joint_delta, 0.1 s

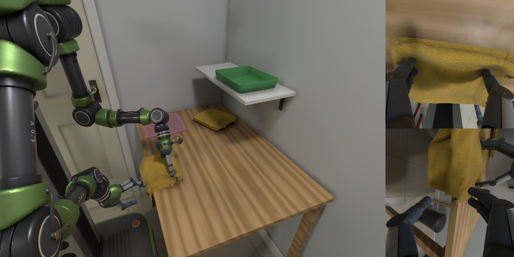R joints -83 -48 116 -17 -60 68, 223 -114 788, 77 33 -54, 50 21 84, 70, tips 0 -44 145, 12 42 147, -12 43 147. L joints -26 -7 102 36 -78 114, 383 0 803, 0 0 -100, 0 -100 0, 125, tips 0 72 146, 12 -70 147, -12 -70 147. Torso joints 669. Base. Camera 269 -746 1457, 27 81 -52, 94 -33 -3

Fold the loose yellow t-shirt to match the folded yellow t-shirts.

R503500500501500497501t500500500i500500500m500500500 L502501497501501496498t500499500i500500500m500501500
